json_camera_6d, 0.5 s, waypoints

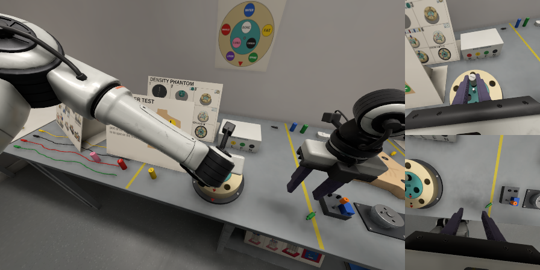R 289 159 386, 0 75 66, 95 21 -24, 56. L 72 79 507, 20 8 98, 96 19 -21, 20. Base. Head 0 41. Camera 513, 0 -75 -66
{"right": {"position": [0.289, 0.159, 0.386], "rotation": [0.320, -0.625, 0.712, 0.947, 0.211, -0.241], "gripper": 0.056}, "left": {"position": [0.072, 0.079, 0.507], "rotation": [0.200, -0.979, 0.041, 0.960, 0.188, -0.207], "gripper": 0.020}, "base": [0.000, 0.000, 0.000], "head": [0.000, 0.720]}

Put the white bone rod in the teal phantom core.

{"right": {"position": [0.288, 0.160, 0.386], "rotation": [0.311, -0.626, 0.715, 0.950, 0.206, -0.233], "gripper": 0.056}, "left": {"position": [0.070, 0.084, 0.511], "rotation": [0.199, -0.979, 0.041, 0.961, 0.186, -0.206], "gripper": 0.009}, "base": [0.000, 0.000, 0.001], "head": [-0.002, 0.721]}
